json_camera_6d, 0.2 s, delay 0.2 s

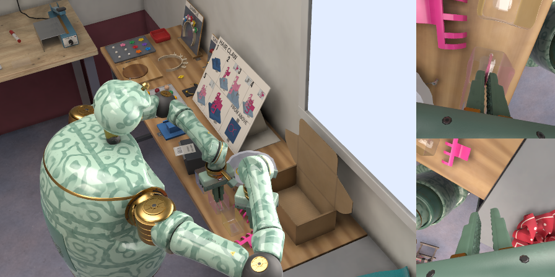R 138 242 1657, 7 77 64, 93 18 -31, 16. L 35 200 1995, 7 76 65, -91 31 -27, 5. Base. Camera 1479, -8 -77 -64
{"right": {"position": [0.138, 0.242, 1.657], "rotation": [0.355, -0.618, 0.701, 0.932, 0.180, -0.314], "gripper": 0.016}, "left": {"position": [0.035, 0.200, 1.995], "rotation": [0.409, 0.570, -0.713, -0.910, 0.314, -0.270], "gripper": 0.005}, "base": [0.000, 0.000, 0.000]}

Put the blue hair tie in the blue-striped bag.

{"right": {"position": [0.138, 0.242, 1.657], "rotation": [0.355, -0.618, 0.701, 0.932, 0.180, -0.314], "gripper": 0.016}, "left": {"position": [0.036, 0.199, 1.994], "rotation": [0.408, 0.570, -0.713, -0.910, 0.313, -0.271], "gripper": 0.012}, "base": [0.000, 0.000, 0.000]}
